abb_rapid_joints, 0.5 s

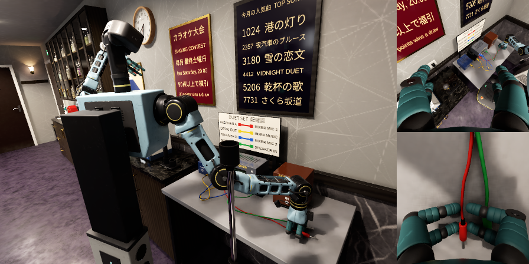R joints -1 23 56 60 14 -79 -46, 221 -624 -8, 0 0 -100, 97 -26 0, 6, tips 19 -11 109, 19 12 109, -19 14 109, -19 -13 109. L joints 102 58 -44 80 -63 103 -112, 467 267 696, 33 -68 -66, -90 -43 0, 112, tips 19 66 131, 19 -66 131, -19 -66 131, -19 66 131. Torso joints 849. Base. Camera -527 -589 651, 86 43 -28, 42 -90 -8
T_ROB_R: MoveAbsJ [-0.9,23.2,56.0,60.1,13.7,-79.4,-45.7], vmax, fine, tool0;
T_ROB_R: g_MoveTo 6.2;
T_ROB_R: Set_thumb [18.6,-10.5,109.0];
T_ROB_R: Set_index [18.6,11.9,108.9];
T_ROB_R: Set_middle [-18.6,13.6,109.0];
T_ROB_R: Set_ring [-18.6,-13.2,109.0];
T_ROB_L: MoveAbsJ [101.7,57.8,-43.9,80.3,-63.1,103.2,-112.2], vmax, fine, tool0;
T_ROB_L: g_MoveTo 111.7;
T_ROB_L: Set_thumb [18.6,66.1,131.0];
T_ROB_L: Set_index [18.6,-66.1,131.0];
T_ROB_L: Set_middle [-18.6,-66.1,131.0];
T_ROB_L: Set_ring [-18.6,66.2,131.0];
Set_torso [849.3];
Set_base [0.0,0.0,0.0];

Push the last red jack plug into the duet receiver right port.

T_ROB_R: MoveAbsJ [-0.7,23.3,55.9,59.5,13.6,-79.1,-45.7], vmax, fine, tool0;
T_ROB_R: g_MoveTo 0.4;
T_ROB_R: Set_thumb [18.6,-6.8,110.0];
T_ROB_R: Set_index [18.6,5.8,108.9];
T_ROB_R: Set_middle [-18.6,14.9,108.7];
T_ROB_R: Set_ring [-18.6,-14.8,109.4];
T_ROB_L: MoveAbsJ [101.8,57.6,-44.0,80.2,-63.2,103.2,-112.1], vmax, fine, tool0;
Set_base [0.1,0.0,0.0];
